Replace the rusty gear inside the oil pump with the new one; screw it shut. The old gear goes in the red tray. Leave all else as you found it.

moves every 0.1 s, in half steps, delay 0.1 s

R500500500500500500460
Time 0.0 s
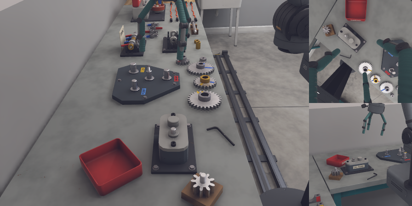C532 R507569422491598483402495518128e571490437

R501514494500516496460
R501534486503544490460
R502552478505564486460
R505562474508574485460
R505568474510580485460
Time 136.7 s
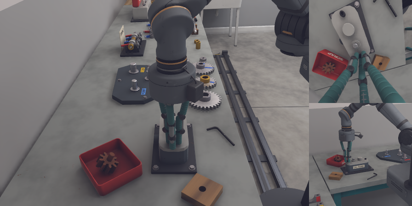C532 R507610380500600500598500520011e551508406

R498500500500618500500
R498500500500616500500
R498500500500616500500
R498500498500618500500
R498500500500618500500
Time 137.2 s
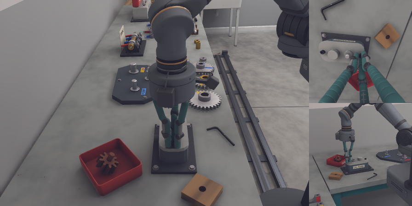C532 R507610380500600500562500421011e552507405

R498500500500616500500
R498500500500616500500
R498500500500616500500
R498500500500618500500
R498500500500616500500
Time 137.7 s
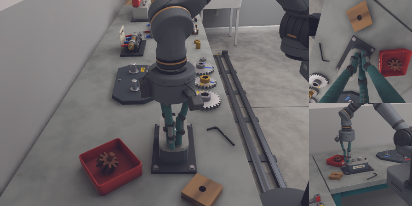C532 R507610380500600500457500410011e552506403

R498500500500618500500
R498500500502616500500
R498500500502616500500
R498500500500618500500e500498498
R498500500500616500500
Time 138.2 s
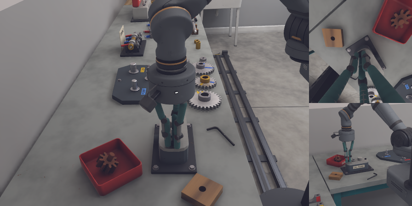C532 R507610380500600500400500500011e553506400

R498500500500616500500
R498500500502618500500
R498500500502608500500
R498500500500566500500
R498500500500522500500
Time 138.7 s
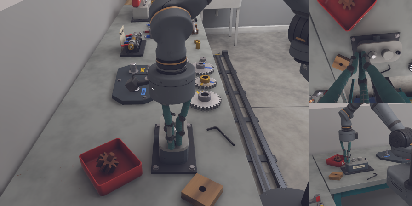C532 R507610380500600500449500586011e553506399

hold
R498500500500500502500
hold
hold
R498498500500494500510
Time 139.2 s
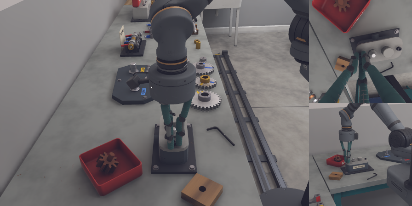C532 R507610380500600500453500588011e553505398

R498496500500482500507
R498496500500448500500
R500496500500414500500
R502496500500396500500
R502498500500390500500
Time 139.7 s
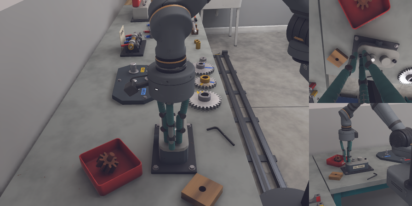C532 R507609380500600500417500556019e553505399

R502500500500388500500
R500500500500388500500
R500500500500388500500
R500500500500388500500
R500500498498388500500
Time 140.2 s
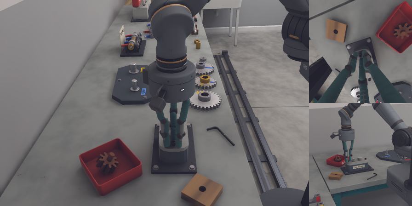C532 R507609380500600500411500454019e553505401

R500500498498388500500
R500500500500386500500
R500500500500388500500
R500500500500388500500
R500500500500388500500
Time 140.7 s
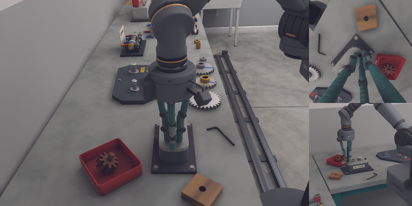C532 R507609380500600500498500400019e552506403

R500500502500388500500
R500500500500388498500
R500500500500388498500
R500500500500386500500
R500500500500386500500
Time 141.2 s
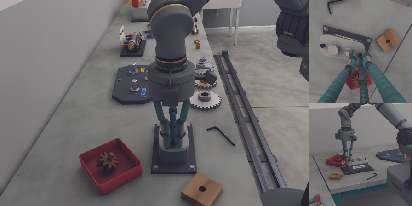C532 R507609380500600500587500450019e552507405

R500500500500388500500
R500500500500388500500
R500500500500388500500
R500502500500388500500
R500504500500390500500
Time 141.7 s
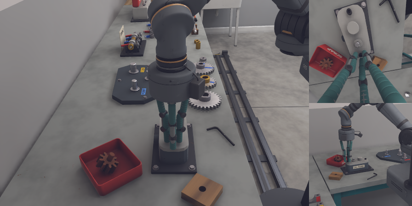C532 R507609380500600500585500553019e552508406

R500504502500404500500
R500504500500424500500
R500502500500458500500
R500502500500486500500
hold
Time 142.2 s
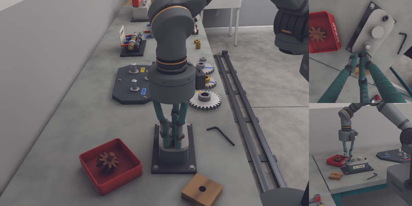C532 R507610380500600500533500594019e551509407

hold
R500500500500510500481
R500500500500526500500
R500500500500562500500
R500500500500598500500
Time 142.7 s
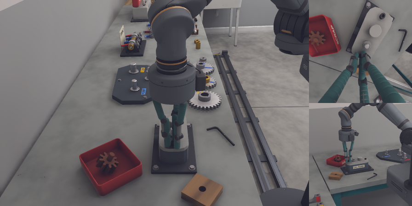C532 R507610380500600500547500588012e551509407

R498500500500614500500
R498500500500618500500
R498500500500618500500
R498498500500616500500
R498498500500618500500
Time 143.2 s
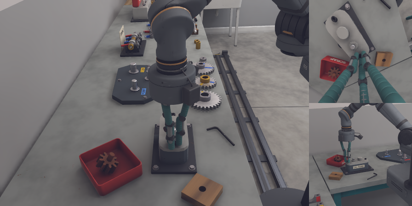C532 R507610380500600500600500500012e551508406

R498500500500616500500
R498500500500618500500
R498500500500618500500
R498500500500616500500
R498498500500618500500
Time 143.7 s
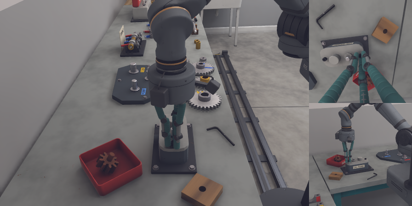C532 R507610380501600500544500410012e551507404

R498498500500618500500e502500500
R498498500502616500500
R498498500500616502500
R498498500500618502500
R498498500500618500500
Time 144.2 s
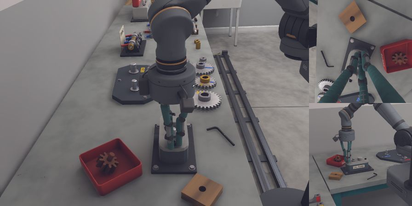C532 R507610380500600500439500421012e552507403

R498498500502618500500
R498498500502618500500
R498498500500616500500
R498500500500616502500
R498500500502616500500
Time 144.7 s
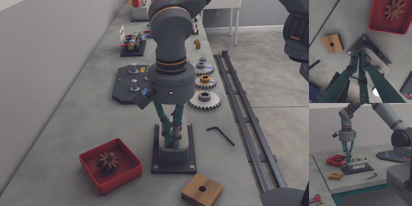C532 R507610380500600500402501521012e552506401

R498500500502616500500
R498500500500610500500
R498498500500568500500
R498498500500524500500
hold
